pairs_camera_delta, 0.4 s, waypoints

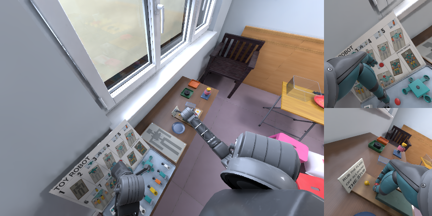R 183 62 928, -14 52 84, 52 -68 51, 2, tips 16 35 124, 16 59 126, 7 45 63, -10 43 56. L -178 322 550, 0 60 80, 82 46 -34, 96, tips 15 12 123, 21 -106 124, 4 -106 125, -13 -107 122. Base. Camera 812, 0 -60 -80

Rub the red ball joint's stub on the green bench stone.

R: position x=-6 y=+9 z=-5 rotation rx=-1.0 ry=+0.9 rz=-1.0 grip=-2 thumb thumb_x=-1 thumb_y=+10 thumb_z=-3 index index_x=+1 index_y=-9 index_z=-3 middle middle_x=+0 middle_y=+0 middle_z=+0 ring ring_x=+0 ring_y=+0 ring_z=+0 | L: position x=+0 y=+1 z=-1 rotation rx=-0.1 ry=+0.0 rz=+0.0 | base forward=+0 left=+0 turn_left=+0.0
